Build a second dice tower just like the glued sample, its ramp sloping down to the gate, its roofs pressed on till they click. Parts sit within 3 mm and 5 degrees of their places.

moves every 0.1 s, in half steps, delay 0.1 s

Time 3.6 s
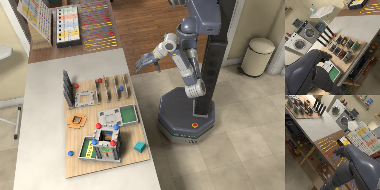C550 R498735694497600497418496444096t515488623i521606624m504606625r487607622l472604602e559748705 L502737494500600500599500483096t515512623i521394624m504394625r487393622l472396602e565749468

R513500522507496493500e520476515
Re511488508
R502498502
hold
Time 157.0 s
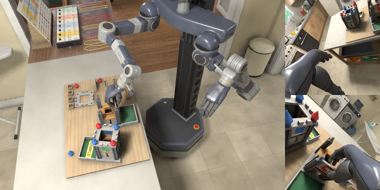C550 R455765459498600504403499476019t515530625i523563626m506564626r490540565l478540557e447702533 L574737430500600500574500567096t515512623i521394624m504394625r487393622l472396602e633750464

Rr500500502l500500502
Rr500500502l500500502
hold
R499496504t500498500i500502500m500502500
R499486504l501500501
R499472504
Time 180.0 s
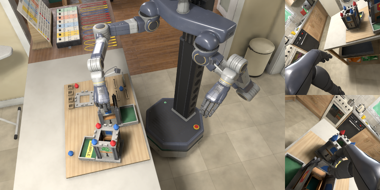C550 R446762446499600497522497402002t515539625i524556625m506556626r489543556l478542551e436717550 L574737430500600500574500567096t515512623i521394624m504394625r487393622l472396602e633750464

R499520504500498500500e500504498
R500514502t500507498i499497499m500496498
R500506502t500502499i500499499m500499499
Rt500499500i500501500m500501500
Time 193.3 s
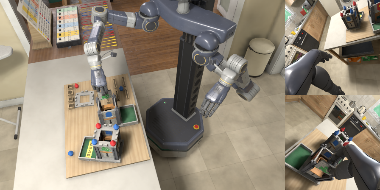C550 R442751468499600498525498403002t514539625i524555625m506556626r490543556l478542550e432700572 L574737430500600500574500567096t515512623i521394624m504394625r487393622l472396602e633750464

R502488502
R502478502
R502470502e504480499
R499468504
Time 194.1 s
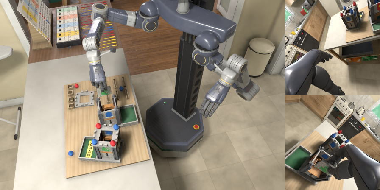C550 R442743468499600498525498403002t514539625i524555625m506556626r490543556l478542550e433696572 L574737430500600500574500567096t515512623i521394624m504394625r487393622l472396602e633750464

hold
hold
R499498506496502499500
R499500508490502499500
R498502512482502497500
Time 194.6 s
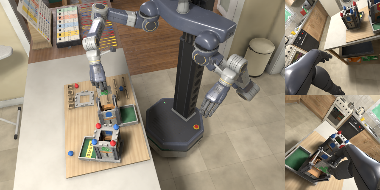C550 R442743469499600494524495403002t514539625i524555625m506556626r490543556l478542550e433697574 L574737430500600500574500567096t515512623i521394624m504394625r487393622l472396602e633750464

R497502518474502496500
R497502520468504495500
R499502520468504495500t502511497e498542564
R499500518470504496500
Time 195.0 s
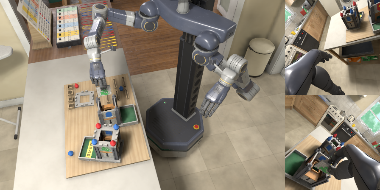C550 R441743471502596473521473406002t514539625i524555625m506556626r490543556l478542550e432705587 L574737430500600500574500567096t515512623i521394624m504394625r487393622l472396602e633750464

R498500516476504496500
R498502512482502497500
R501504508486500500500
R501514506
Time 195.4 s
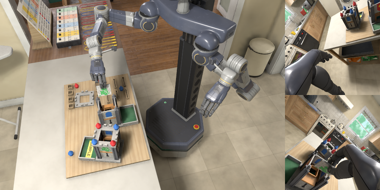C550 R441744473503591459519459411002t515539625i524555625m506556626r490543556l478542550e432714594 L574737430500600500574500567096t515512623i521394624m504394625r487393622l472396602e633750464

R501524504498500500500
R502526502
R500518502
R499510504500498500500
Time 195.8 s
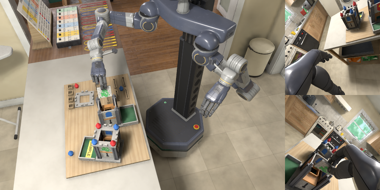C550 R441748473503591458519458411002t515539625i524555625m506556626r490543556l478542550e432718595 L574737430500600500574500567096t515512623i521394624m504394625r487393622l472396602e633750464

R499506504498494500500
R503504507
R505504507502498500500
R505504505504504501500
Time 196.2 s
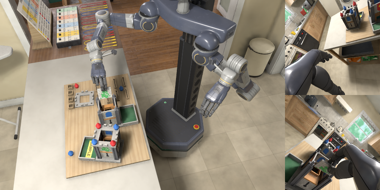C550 R441750474504590457521458412002t515539625i524555625m506556626r490543556l478542550e433720595 L574737430500600500574500567096t515512623i521394624m504394625r487393622l472396602e633750464

R504502499508508499500e495460491
R503500492518506501500
R500498484526502502500
R501498480530500502500
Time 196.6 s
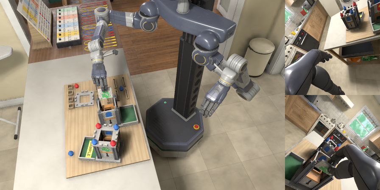C550 R441751473502594467518467407002t515539625i524555625m506556626r490543556l478542550e432710589 L574737430500600500574500567096t515512623i521394624m504394625r487393622l472396602e633750464

R503496478532500505500
R505496481529500506500
R504498484527500506500e509454441
R503498492518500505500
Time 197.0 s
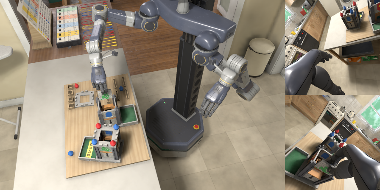C550 R442751469499600492519492402002t515539625i524555625m506556626r490543556l478542550e432699575 L574737430500600500574500567096t515512623i521394624m504394625r487393622l472396602e633750464

hold
hold
hold
hold
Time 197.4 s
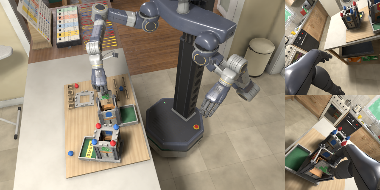C550 R442751468498600495519495402002t515539625i524555625m506556626r490543556l478542550e433697574 L574737430500600500574500567096t515512623i521394624m504394625r487393622l472396602e633750464

R500512502
R500528502
R502544502
R501552504e495524495
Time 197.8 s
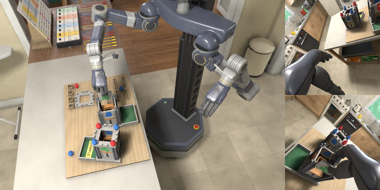C550 R442755468498600495519495402002t515539625i524555625m506556626r490543556l478542550e432701574 L574737430500600500574500567096t515512623i521394624m504394625r487393622l472396602e633750464

R501544504e497518495
R500530502e498512498
R500520502
R500514502t501508497i499496498m500496498
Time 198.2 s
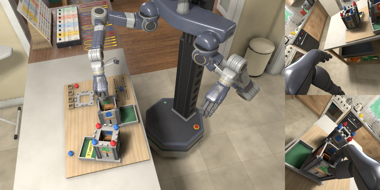C550 R442764468498600495519495402002t515539625i524555625m506556626r490543556l478542550e432704573 L574737430500600500574500567096t515512623i521394624m504394625r487393622l472396602e633750464

Rt500503499i500499499m500498499
Rt500499500i500501500m500501500
Rt500498500i500502500m500502500
Rt500497500i500503500m500503500
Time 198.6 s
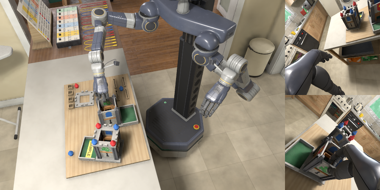C550 R442765468498600495519495402006t514537625i524557625m507558626r490543556l478542550e431704573 L574737430500600500574500567096t515512623i521394624m504394625r487393622l472396602e633750464

Rt500496500i500504500m500504500
R501500504t500493500i500506501m500506500r500498504l500498504
Ri500504500r500499504l500499503
Rr500498507l501498505
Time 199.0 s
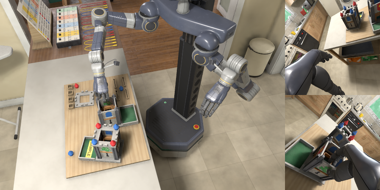C550 R442765468498600495519495402018t514530625i524563625m507564626r490541559l478540553e431704573 L574737430500600500574500567096t515512623i521394624m504394625r487393622l472396602e633750464

R500498502t501499500l501499503
Rm500499499r500500503
Rr500500502l500500502
Rr500500502
Rl500500502
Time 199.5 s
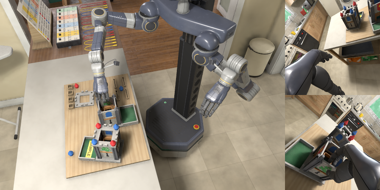C550 R442765468498600495519495402018t515530625i524563625m507563625r490540565l478539558e431704573 L574737430500600500574500567096t515512623i521394624m504394625r487393622l472396602e633750464

Rr500500501
Rr500500501l500500502
R502486502
R500472502l501500501
R497452506
R493440509e505472507
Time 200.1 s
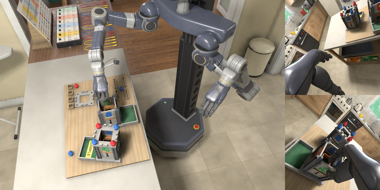C550 R441759469498600494519495402018t515530625i524563625m507563625r490540566l479539560e432702574 L574737430500600500574500567096t515512623i521394624m504394625r487393622l472396602e633750464

R479452519
R463476533502502500500
R445508544502502498500
R433532553502504498500e496528540
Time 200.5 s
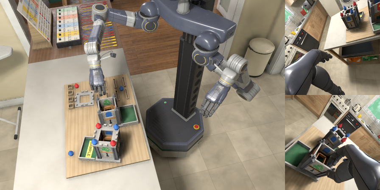C550 R435753473497600495518496402018t515530625i524563625m507563625r490540566l479539560e432702580 L574737430500600500574500567096t515512623i521394624m504394625r487393622l472396602e633750464

R429546558502504498500e496534538
R429548558502504498500e498538538
R431548556504504499500e499540530
R431550556e500540524
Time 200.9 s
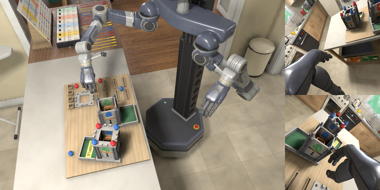C550 R419763485499600497515497401018t515530625i524563625m507563625r490540566l479539560e431710588 L574737430500600500574500567096t515512623i521394624m504394625r487393622l472396602e633750464

R433556553502502500500e501540520
R438562549502504498500e502540514
R454570540
R470572526502502500500
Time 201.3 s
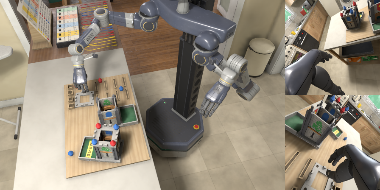C550 R404779497500600499513499401018t515530625i524563625m507563625r490540566l479539560e432719592 L574737430500600500574500567096t515512623i521394624m504394625r487393622l472396602e633750463

R484564514
R493552507
R499536504e501516494
R500522502
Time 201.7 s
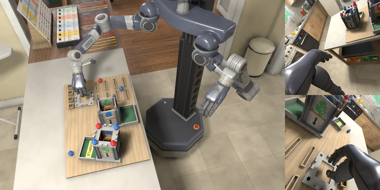C550 R402790499500600500513500401018t515530625i524563625m507563625r490540566l479539560e432726591 L574737430500600500574500567096t515512623i521394624m504394625r487393622l472396602e633750463

hold
hold
hold
hold
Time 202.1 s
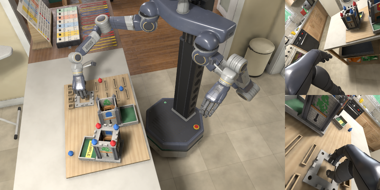C550 R402792499500600500512500401018t515530625i524563625m507563625r490540566l479539560e432727591 L574737430500600500574500567096t515512623i521394624m504394625r487393622l472396602e633750464

Ri500501500
Rt500493501i500511501m500505501r500500501
Rt499472501i500533499m500522501r499501515l500499504
R502500502t499452494i500548492m499546495r497523541l499505528
Rt500446482i498548484m498555485r496564544l494539545
Rt500462481i496530486r497586518l491580522
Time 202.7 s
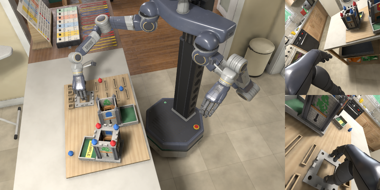C550 R402792499500600500512500401094t514492624i524605622m506598624r488551599l478539580e432727591 L574737430500600500574500567096t515512623i521394624m504394625r487393622l472396602e633750464

Rt498481487i497517489r500564496l491577493
Rt500494494m499509494
Ri500504497r501508495l500512488
Rt502504503i500495504m499496504r501497503l502498503
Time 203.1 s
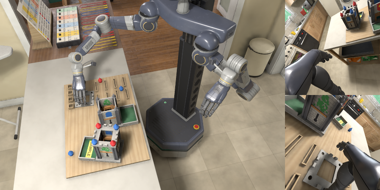C550 R402792499500600500513500401096t514464607i521629608m504628610r487629606l469623586e432727591 L574737430500600500574500567096t515512623i521394624m504394625r487393622l472396602e633750464

R502508500t501504504m500495504r500496504
R502518500t500504504i500495504m500495504r500496504
R500528502t500504503i500497502m500497502r500497503
R500532502t500503503i500498502
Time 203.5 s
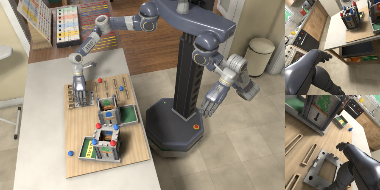C550 R402796499500600500513500401096t515469611i521623612m504623614r487625610l471619590e433729590 L574737430500600500574500567096t515512623i521394624m504394625r487393622l472396602e633750464

R502526502t500501500i500499501m500499500
R502516502t500499500m500500501
R500506502500500500500t500500499i500499500m500500501
Rt500504502i500497501m500499500
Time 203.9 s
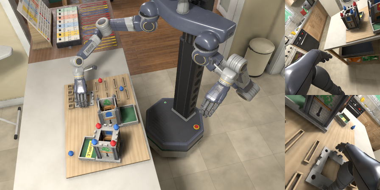C550 R402800499500600500513500401096t515470612i521622614m504623615r488623611l471619590e433732590 L574737430500600500574500567096t515512623i521394624m504394625r487393622l472396602e633750464

Rt500501500i500501500
Rt500501501i500499500m500499500r500494504l501495505
Rt500499499i500499501m500498502r500496503l501498502
Rt500502501i500496503m500497503r500494504l501496503
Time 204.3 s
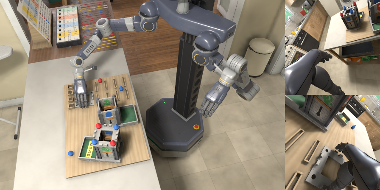C550 R402800499500600500513500401096t515472613i521620614m504621615r488620613l471617593e433732590 L574737430500600500574500567096t515512623i521394624m504394625r487393622l472396602e633750464

Ri500498502m500496503r500495503l500495504
Rt500501501i500497503m500496503r500495503l500495504
Ri500496503m500496503r500495503l499492506
Rt500501501i500495503m500496503r500496503l500492505
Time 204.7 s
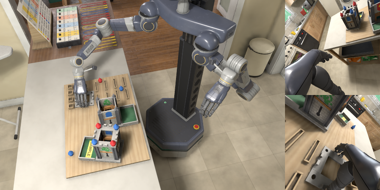C550 R402800499500600500513500401096t515474614i521617617m504617619r488614617l473608600e433732590 L574737430500600500574500567096t515512623i521394624m504394625r487393622l472396602e633750464

Rt500503502i500494503m500495503r500496503
Rt500505503i500495503m500495503r500495503l500496502
Rt500505503m500495503r500494502l500495502
Rt500505503i500496503m500495503r500493501l499495502
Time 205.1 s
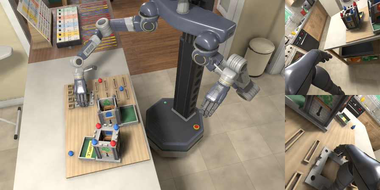C550 R402800499500600500513500401096t515478617i521611621m504610623r488609621l473596607e433732590 L574737430500600500574500567096t515512623i521394624m504394625r487393622l472396602e633750464

Rt500499500i500501500m500495502r500499500l499495502
Rt500499499i500499500m500499500r500501500
Rt499505502i500493503l499512495
Rt499511504i500492503r500499500
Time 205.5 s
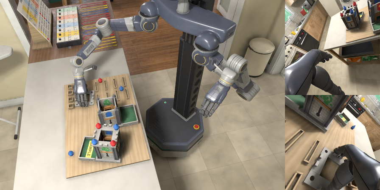C550 R402799499500600500513500401096t516477617i521611622m504607625r488609621l472592608e433732590 L574737430500600500574500567096t515512623i521394624m504394625r487393622l472396602e633750464

Rt499514505i500492503m500497501r500498501
Rt500511504i500491503
Rt499509502i500489503m500495501r500497501
Rt499507502r500495501
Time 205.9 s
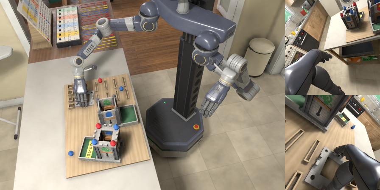C550 R402799499500600500513500401096t516481620i521612621m504609625r487610621l472601604e433732589 L574737430500600500574500567096t515512623i521394624m504394625r487393622l472396602e633750464

hold
hold
R502490500
R502474500e497480504
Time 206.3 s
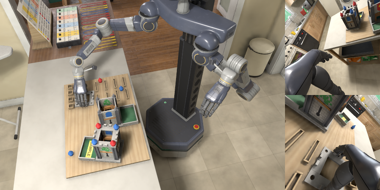C550 R402799499500600501513501401096t516480619i521610622m504608624r487609621l472602604e433731589 L574737430500600500574500567096t515512623i521394624m504394625r487393622l472396602e633750464

R502446500e497466510
R504422501t497508502r500497501e493456505
R509406497e493450503
R513400492e496448501
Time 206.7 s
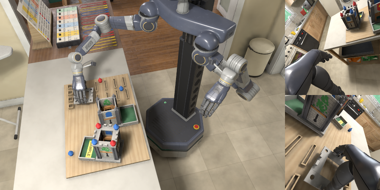C550 R402786499500600500513500401096t516480619i521611621m504608624r487609621l472602604e432722591 L574737430500600500574500567096t515512623i521394624m504394625r487393622l472396602e633750464

R519400485500498500500e497446495
R525402480e499444492
R537410469e499448482
R544416460500498500500e500450474
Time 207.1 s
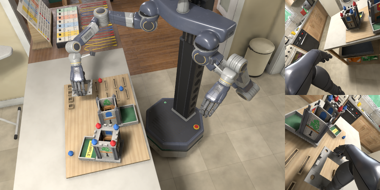C550 R407765495500600500513500401096t516480619i521611621m504608624r487609621l472602604e432710590 L574737430500600500574500567096t515512623i521394624m504394625r487393622l472396602e633750464

R556430452500496500500t497507501r501496501e501454468
R565448445500496498500e500464458
R570464440500496500500e501472454
R572480436500496500500e502480448
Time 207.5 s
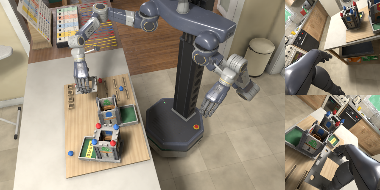C550 R419751483500600500516500401096t515480619i521610622m504608624r488609621l472602604e432701581 L574737430500600500574500567096t515512623i521394624m504394625r487393622l472396602e633750464

R575490432500496500500e503484440
R575494432498496500500e505486440
R572498440498496500500e507490442
R565502447500496500500e508494445
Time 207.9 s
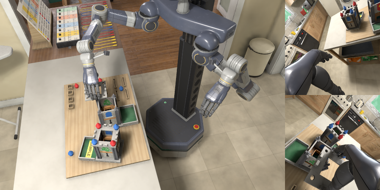C550 R437750466500600501519501402096t515480619i521610622m504608624r488609621l472602604e433698569 L574737430500600500574500567096t515512623i521394624m504394625r487393622l472396602e633750464

R551506457500496500500e509496453
R537510467e507502465
R523512481
R511512494
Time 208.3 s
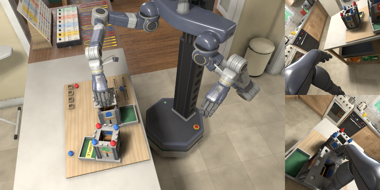C550 R446752458500600501521501402096t515480619i521610622m504608624r488609621l472602604e435698560 L574737430500600500574500567096t515512623i521394624m504394625r487393622l472396602e633750464

Rt498506502r500496501
hold
hold
hold
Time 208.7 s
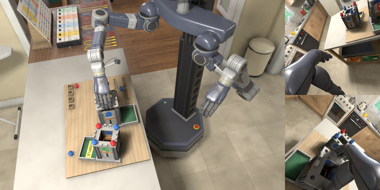C550 R447753458500600501521501402096t515480619i521610622m504608625r488609621l472602604e435698560 L574737430500600500574500567096t515512623i521394624m504394625r487393622l472396602e633750464

R500500500497498504500
R500502498497496504500
R502506498
R502510500500498502500
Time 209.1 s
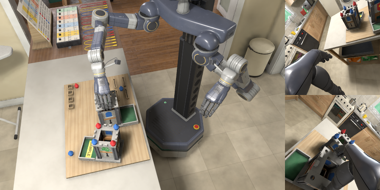C550 R447754457498600500523500403096t515480619i521610622m504608625r488609621l472602604e435699560 L574737430500600500574500567096t515512623i521394624m504394625r487393622l472396602e633750464

R500512502
R502508502
R502506502t499506502i500492503
R499506504
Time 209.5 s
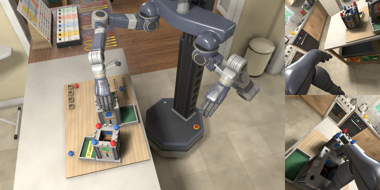C550 R447756457498600500523500403096t515480619i521610622m504608625r488608621l472602604e434700559 L574737430500600500574500567096t515512623i521394624m504394625r487393622l472396602e633750464

R499504504
hold
hold
R502504502
R500512502500500498500
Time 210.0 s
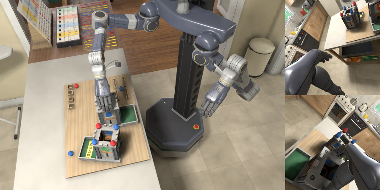C550 R447757457498600500523500403096t515479619i521610622m504608625r488608621l472602604e434701559 L574737430500600500574500567096t515512623i521394624m504394625r487393622l472396602e633750464

R500516502
R499514504t499505501i500494502m500497500r500497501
Rt500502500i500498501m500499500r500499500
Rt500499500i500501500m500501500r500501500
